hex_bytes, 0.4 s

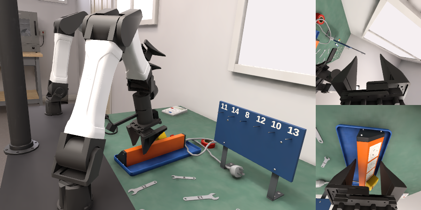R -45 369 727, 18 97 17, -60 -3 80, 69. L 22 92 1077, 86 -2 -52, 27 -83 49, 65. Camera 424, 2 28 96, 100 -6 0

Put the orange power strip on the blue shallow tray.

6D98124CE7F47EE7FF14B800800800800800800219
